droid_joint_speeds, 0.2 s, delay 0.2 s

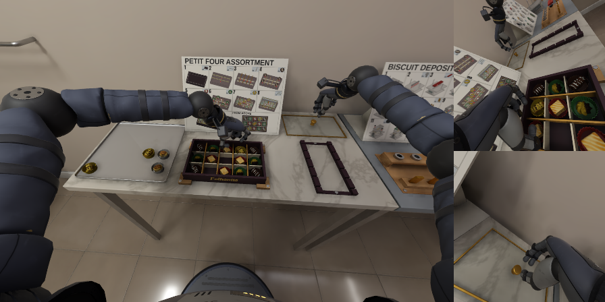R joints 84 42 -78 54 72 -58 16, 741 -378 76, 1 0 -100, 100 -3 1, 14, tips 15 32 124, 24 62 125, 7 61 125, -10 40 66, -21 39 59. L joints 97 27 -105 95 90 -41 8, 553 -9 50, 1 0 -100, -49 87 -1, 28, tips 16 -17 107, 17 -77 107, 6 -44 67, -10 -41 59, -22 -41 54. Torso joints 625. Base. Head 2 48. Camera 129 1 485, 67 3 -74, 4 -100 0

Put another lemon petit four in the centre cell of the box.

[0.02, 0.00, 0.00, 0.01, 0.00, -0.03, 0.00, 0.85, 0.000, 0.000, 0.000, 0.000, 0.000, 0.000, 0.000, 0.000, 0.000, 0.000, 0.000, 0.000, 0.000, 0.000, 0.000, 0.00, 0.62, 0.03, 0.18, 0.38, -0.11, -0.69, 0.70, 0.000, 0.000, 0.000, 0.000, 0.000, 0.000, 0.000, 0.000, 0.005, 0.001, 0.003, 0.006, 0.006, 0.012, 0.012, -0.014, 0.000, 0.000, 0.00, 0.00, 0.00]
